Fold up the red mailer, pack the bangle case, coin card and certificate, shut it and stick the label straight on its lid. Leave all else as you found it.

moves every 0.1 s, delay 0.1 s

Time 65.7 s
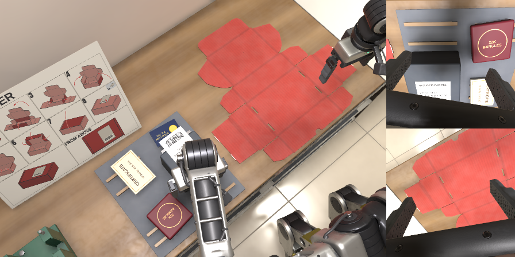C567 R588712377500600500410500457110e658670385 L497736309500600500410500457110e514689240

hold
B501500506
B503500521
B505500539
R499500499 L499500499 B507500550
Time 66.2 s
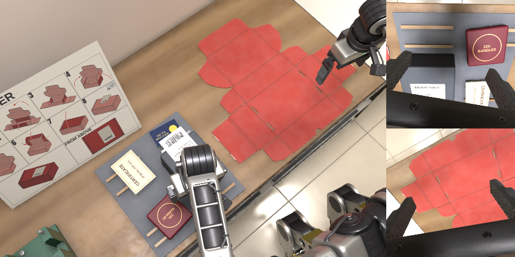C567 R584712376500600500412500453110e656670386 L496736304500600500412500453110e515689237

R499500499 B507500552
L500500499 B506501544
B504501527
L500500501
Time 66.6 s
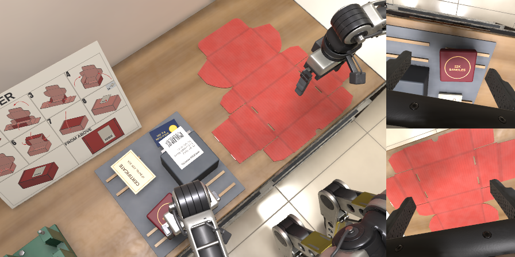C567 R570712370500600500419500441110e639670390 L493736286500600500419500441110e522689222

R501500501
hold
L500500500
hold
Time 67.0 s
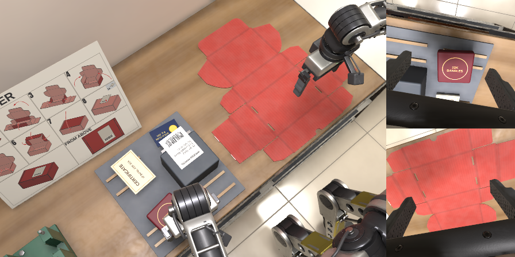C567 R569712369500600500420500441110e637670391 L493736286500600500420500440110e523689221

hold
hold
R500500499
R499500497498501501500
R497501493496502502500
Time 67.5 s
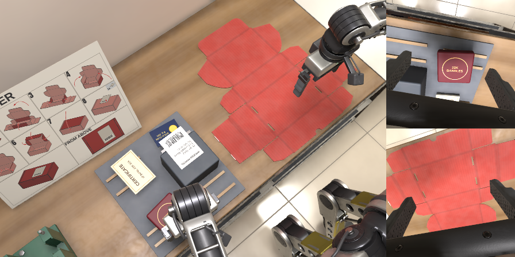C567 R569712369500600500420500441110e637670391 L493736286500600500420500440110e523689221

R495501489493504503500e502500501
R493500484491505505500e503499501
R491499480488507506500e504501503
R490498477485508506500e504503504
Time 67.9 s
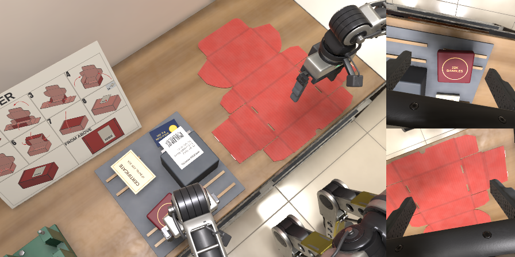C567 R567712363494599488416488447110e638670391 L493736286500600500420500440110e523689221

R489495473483510506500e505503504
R488492470480512506500e505503504
R487487468476514505500e506504505
R486482467473516505500e507504505
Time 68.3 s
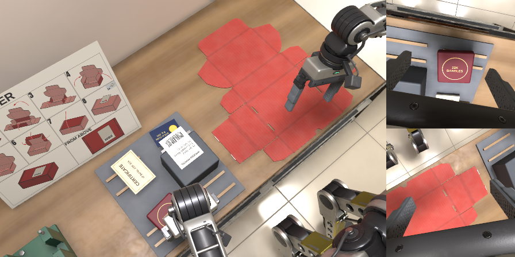C567 R562710351481591463411469468110e640671393 L493736286500600500420500440110e523689221

R485477467471518504500e507504505
R484471470468520501500e508505506
R483465474465522499500e508506506
R482460480463523497500e509506506
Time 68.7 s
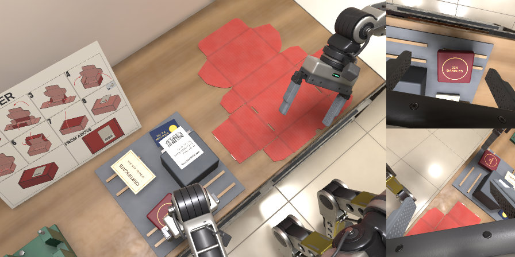C567 R555698337464566434409461512110e643673395 L493736286500600500420500440110e523689221

R481457488460524495500e510507507
R480455497457525493500e510507507
R480456508456525490500e511507507
R480459519454525488500e511507506
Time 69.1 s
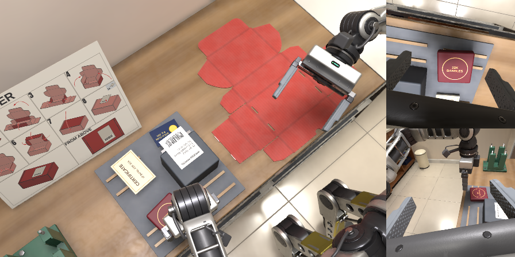C567 R547679333441526424420494560110e647675398 L493736286500600500420500440110e523689221

R480464530452525486500e511508506
R481472540450525484500e511508506
R484481549447525482500
R487493557444525480500
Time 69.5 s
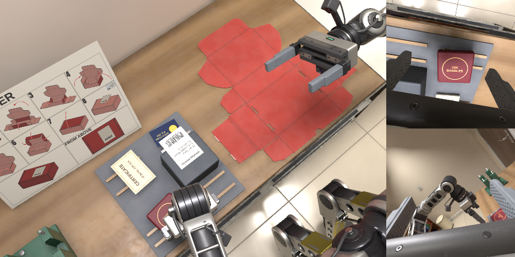C567 R538665347416493446454561564110e651678400 L493736286500600500420500440110e523690221

R491505562441525479500
R497518563440525479500
R504531561440526479500e512506504
R511543555440527479500e512504503
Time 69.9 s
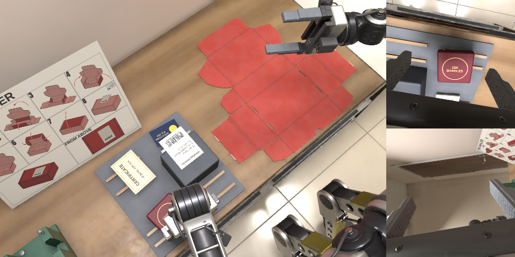C567 R535669374401496490496600495110e657682403 L493736286500600500420500440110e523689221

R518551547443527480500e512505503
R526558538446528480500
R533560527450529480500
R539559517454529480500
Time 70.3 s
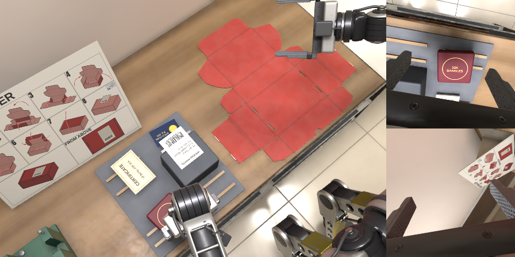C567 R544693394408533520504560420110e662685405 L493736286500600500420500440110e523689221

R544556508459528479500
R547551500463527479500
R548545494468527479500
R549538490472525479500
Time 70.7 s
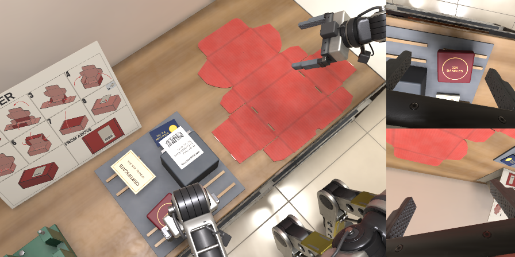C567 R564717396435573522475506403110e667689406 L493736286500600500420500440110e523689221

R548531487476523479500
R545525486480520480500
R542519486484518481500
R538514486487515483500e505505501
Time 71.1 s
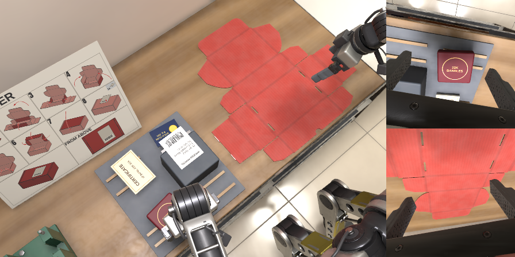C567 R585730391467594510443488419110e671690406 L493736286500600500420500440110e523689221

R533509487490512485500
R528506490492510487500
R522504492494508489500
R516502494496506492500
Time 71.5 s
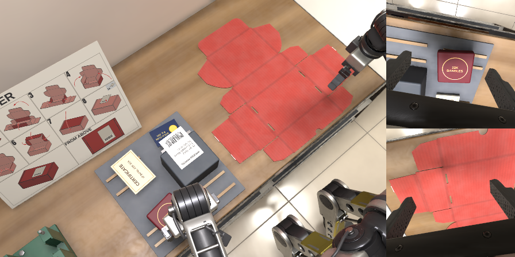C567 R599734386489599499427492433110e673691406 L493736286500600500420500440110e523689221

R510501496498504495500
R505501498
R502500499499500499500
R500500500
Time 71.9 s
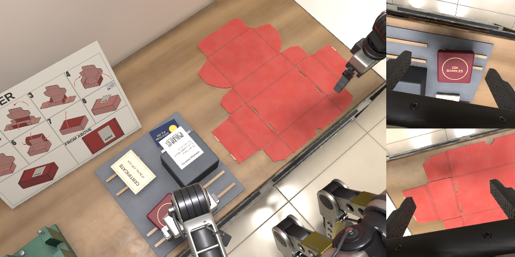C567 R603734384496600497423495437110e674691406 L493736286500600500420500440110e523689221

hold
hold
hold
L501501502501499499500
L503504504502498498500e498506501
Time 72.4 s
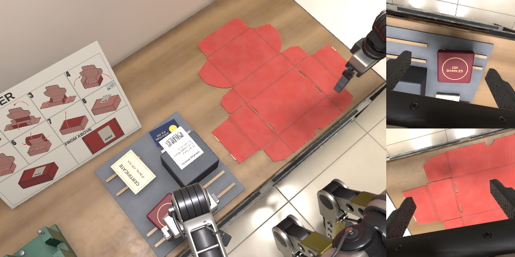C567 R603734384496600496423495436110e674691406 L493736287500600501420501440110e523689221

L506507508503498497500e496513501
L508510512504497496500e494517503
L511511517505496494500e493520504
L515512522506495493500e491522508
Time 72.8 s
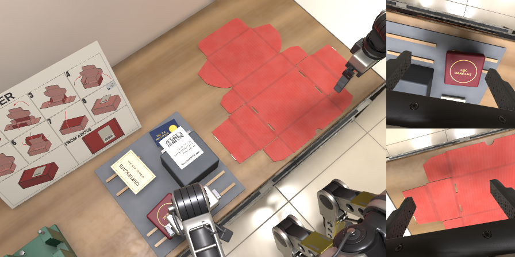C567 R603734384496600496423495436110e674691406 L496739291505600506423508437110e521694221

L518512527506496492500
L522511532505497491500
Re500501500 L526509537505497491500e486525523
L529505541505498492500e486521526
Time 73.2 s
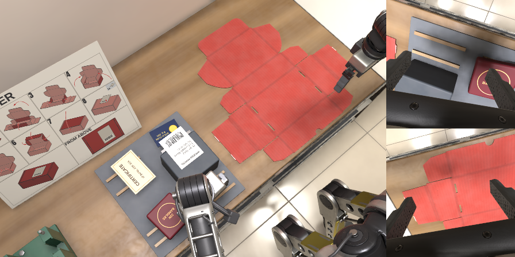C567 R603734384496600497423495436110e674691406 L505744304517597515429523434110e516705227

L533500543504500492500e485516534
L537497543502501493500e485512539
L539494542500502495500e486506543
L541491538499503497500e488501544
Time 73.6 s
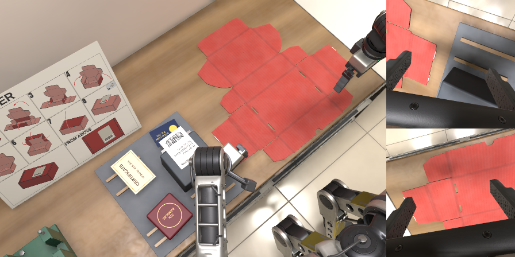C567 R603734384496600497423495436110e674691406 L519744323528594519432533435110e510713241

L541489534499504500500e491495543
L540488530498504502500e494489545
L538488525496503504500e496483543
L535490519496502506500e499479540
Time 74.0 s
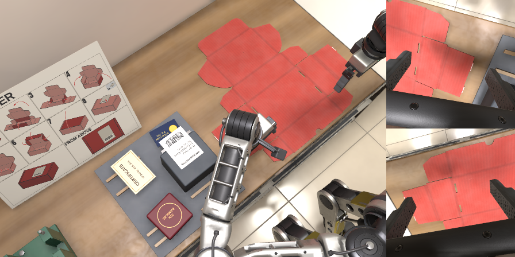C567 R603734384496600497423495436110e674691406 L539739339527596512427528438110e505708266

Re501499500 L531491515496502507500e502476535
L526492511497501508500e505475532
L521494507497500509500e506476526
L516495505497500508500e507477522
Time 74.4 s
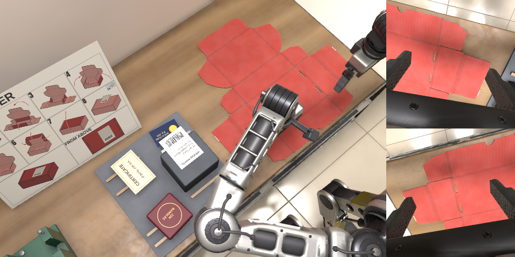C567 R603734385496600496423495436110e674691406 L550736344516598507424517438110e506700278

L513496504498500507500e507479517
L509497502499500506500e506486513
L506498501499499505500e505490510
Le503493505
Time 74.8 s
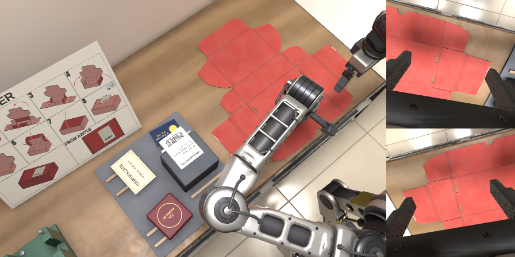C567 R603734385496600496423495436110e674691406 L555734345506600504423507437110e509692286

hold
L500500500
hold
hold
R506522504500500500491 L501523500498500502491
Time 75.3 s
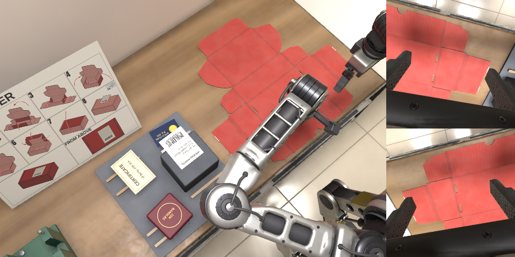C567 R603734384496600496423495436110e674691406 L556734345504600503423506436110e509690287

R511544507500500500483 L503545499497500504483
R511549508 L504549500497501504500
R508543506501500500480 L502543499498501503497
R504538503 L500537499
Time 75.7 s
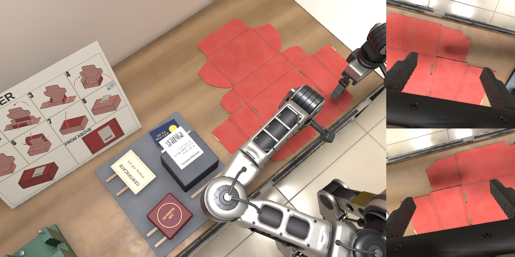C567 R607753387496600497423495436090e679701407 L557754345499600499423499437090e509698292

R501533501 L500532500e500512502
R500525500 L500525500
R501517500 L500517499
R500510500 L500511500
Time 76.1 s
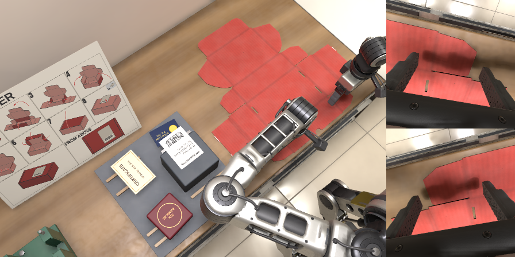C567 R608764388496600497423495436090e680705407 L557764345499600499422498437090e509702292

R500506500 L500506500
R500503500 L500503500
hold
hold
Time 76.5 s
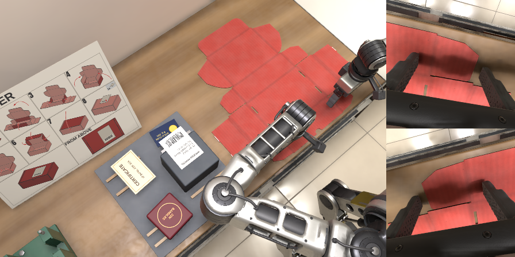C567 R608767388496600497423495436090e680707407 L557767345499600499422498437090e509704292

hold
R500501500 L500501500
R500503500 L500502500
L500502500
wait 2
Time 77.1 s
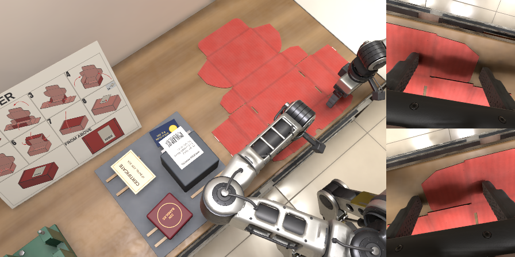C567 R608768388496600497423495436090e680707407 L557767345499600499423499437090e509704292

R500501500 L500502500
R500502500 L500503500
R500502500
hold
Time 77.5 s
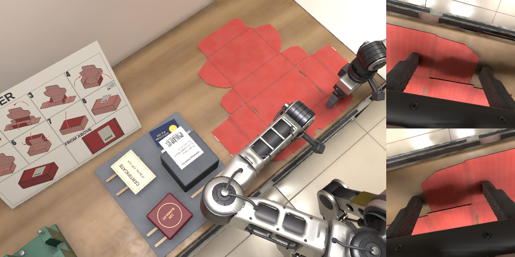C567 R608768388496600497423495436090e680707407 L557768345499600499422499437090e509705292

hold
R498501498 L500502500
R496501496 L500503500
R494501495 L500504500
R493501495
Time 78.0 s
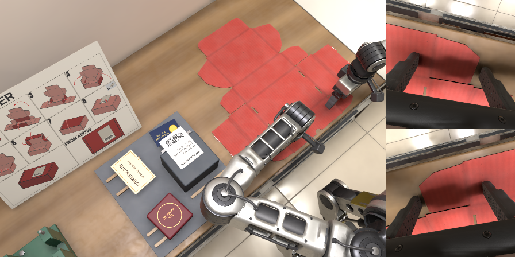C567 R607768387496600497423496436090e678708407 L557768345499600500422499437090e509705292

R495501496
R496500497499500501500
hold
R497498498
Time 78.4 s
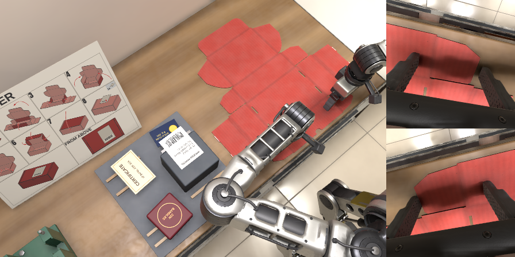C567 R606768386497600498423497437092e676708407 L557768345499600500422499437089e509705292

R497496498499500502500
R498495499498500502500
R498493498498500503500
R497492498498500504500
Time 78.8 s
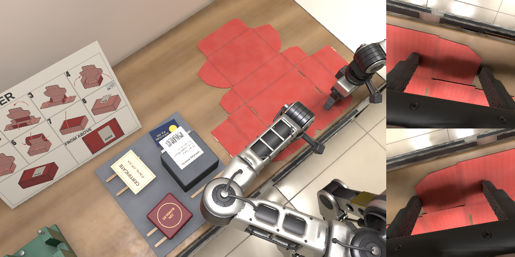C567 R605767386496600497423494437091e677707407 L557768345500600500422500437090e509705292

R497489498496499505500
R496487497495499506500
R495485497494500508500
R494483496493500509500e515495498
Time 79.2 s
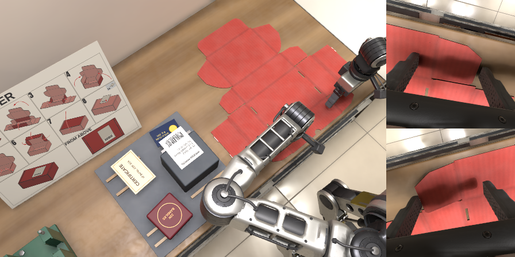C567 R605763385490599493423488437092e680707407 L557768345500600500422500437090e509705292

R493482494492500510500
R491482493491500511500
R488485490491499511500
R484488487491499511488
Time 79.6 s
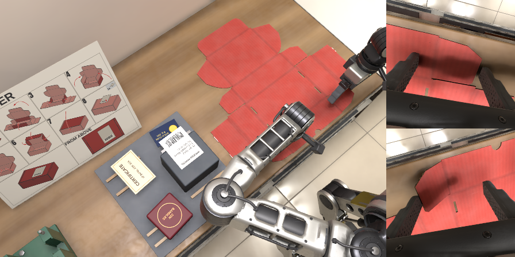C567 R603755384477596482426471440092e686705405 L557768345500600500422500437090e509705292

R481496485493500509500
R480506484495500506468
R480518484
R485526487498499502483
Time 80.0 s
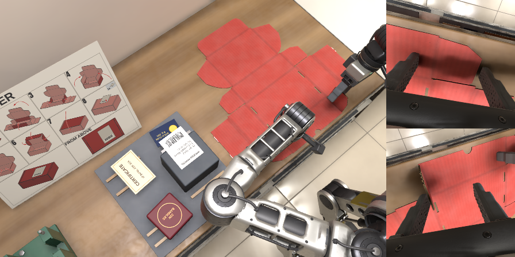C567 R596749378467591474430458442057e685706406 L557768345499600500423499437090e509705292

R488527491
R492526494499500501491
R496522497 L499503500500500500500
R499515499 L498503500501500498500
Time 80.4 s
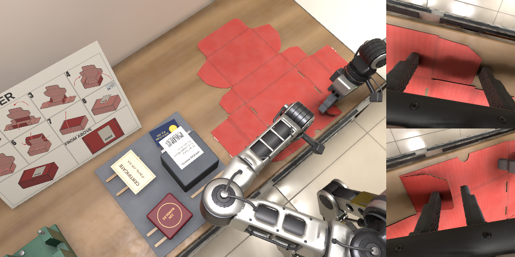C567 R591761374466590472431456442031e679712407 L557768345500600500422500437090e509705292

R500508500 L500502501502500498500
R500504501 L503502503502500498500
L505501504501500498500
L507501506
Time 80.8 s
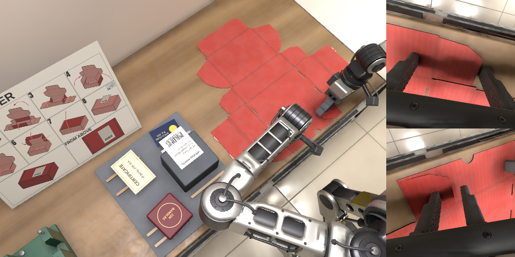C567 R591764373466590472431456443030e679713406 L557768345503600503422504437091e508706290

hold
hold
L503500503
L503498502
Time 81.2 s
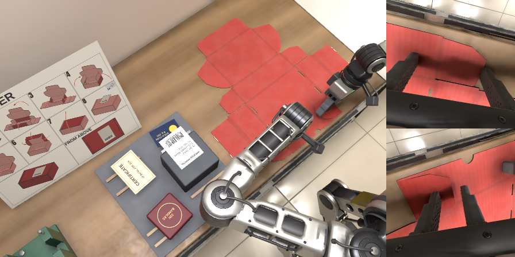C567 R591765373466590472431456443030e679713406 L558769346503600502423504437092e509706291

L503496502502500498500
L503494502502500497500
L503492503503500497500
L503490503503500496500
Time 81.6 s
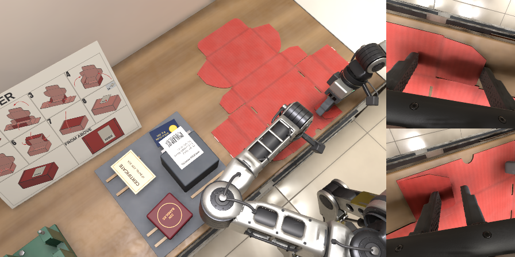C567 R591765374466590473431457442031e679713406 L558767346505600504423506437092e509706290

L504488503504500494500
L505486504506501492500
L506484505507501491500
L507483506508500491500
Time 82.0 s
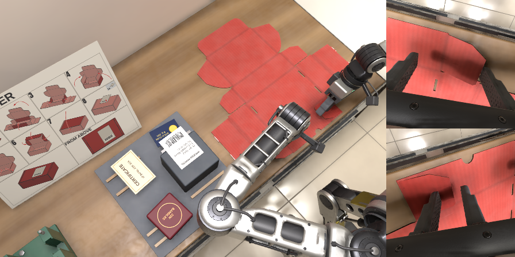C567 R591765374466590473431457442031e679713406 L559761347512599510423516438092e507705286

L509482508509500490500
L511482509509500488500
L515486512509501488500
L519492515509501489482e500504499
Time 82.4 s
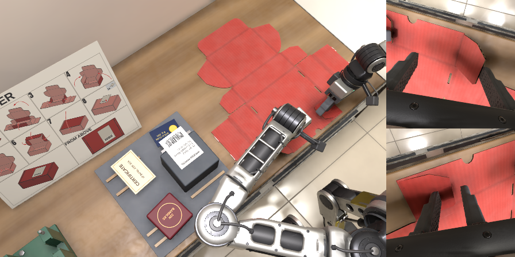C567 R591764374466590473431457442031e679713406 L562752350527594523427535441092e506705279

L521502517506500492500e501505507
L521515516503500495476e504509516
L518526514
L514527511502501497481
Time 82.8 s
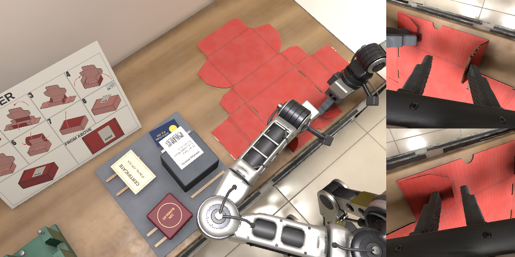C567 R591765374466590473431456443030e679713406 L569753355532591526430541442053e507705283

L509525508
R499503500500500500504 L505528505501500500497
R500500500 L502520502
R502495502500500500507 L500509500
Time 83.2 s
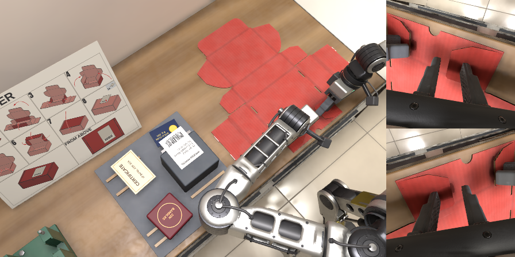C567 R591764374466590473431457442034e679713406 L573764358534590528430544444030e508712288

R504487503
R504481504
R505479505
R507479506500500499500
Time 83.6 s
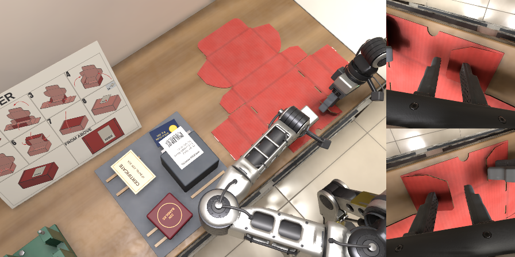C567 R592758375466590473431456443041e681711406 L573765358534590528430544444030e508712288

R508478507501500498500e506485500
R508479507502500498500
R505487505
R502496502
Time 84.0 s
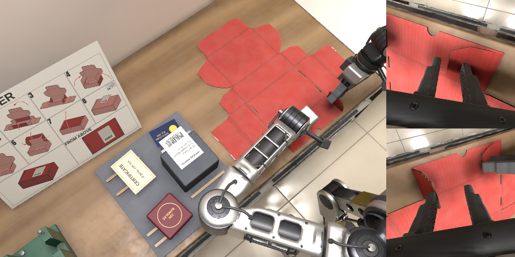C567 R596749378468591475430459442040e684705406 L573765358534590528430544444030e508713288

hold
hold
hold
hold
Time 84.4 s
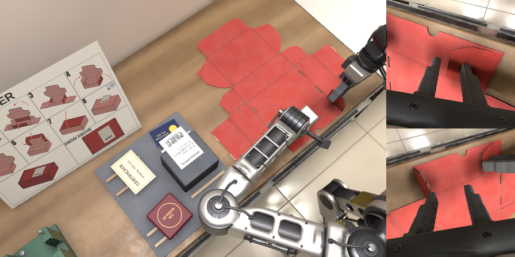C567 R596749378468591474430459442040e684705406 L573765358534590528430544444030e508713288

hold
R499501501
hold
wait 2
L497494499499500500509e499492499
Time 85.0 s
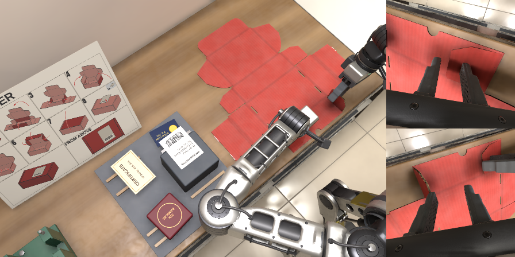C567 R596749378468591474430459442040e684705406 L573765358534590528430544444030e508713288

R499499500 L494482497499500500510
R500494500 L492471494
R500489500500500499505 L490467492499500501505
R500489503 L486471492498500503500
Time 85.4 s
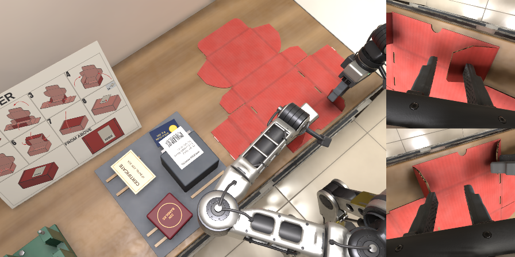C567 R596748378468591474430459442040e684704406 L571758357533590527430543443040e507708286

R499492508501500499512 L481479494497500504512
R497497524504500495500 L470486502495500506500
R495502540507500492512 L460491513493500508512
R491504550508500491500 L456495522492500509500
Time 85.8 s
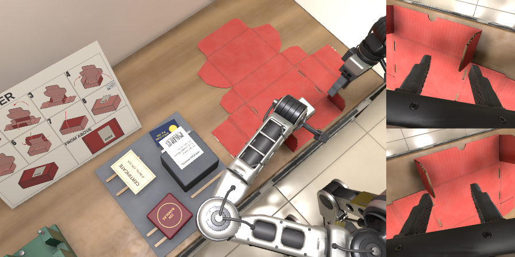C567 R595744383472593477428463441058e681702406 L562748355527593523427536441057e506703283

R487505552508500490507 L456498526492500510507e507490522
R482508548507500491500 L460503529493500510500e510490527
R478511544507500492506 L463509532493500510507
R475516543506500493500 L465516535493500510500
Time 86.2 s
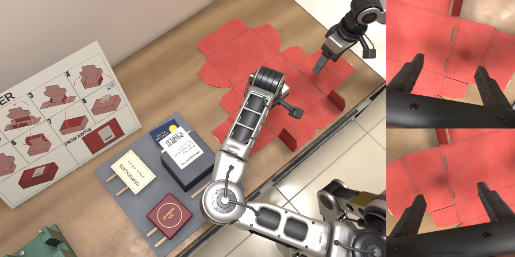C567 R589746404485598487424480438076e669700407 L543747366515598511424518438076e509699292

R474521541506500494507e457503496 L467521535493500510506
R478525533505500495500e463504494 L472525529495500508500
R483526525504500497500 L479527522497500506500
R490526514 L489528512498500504500
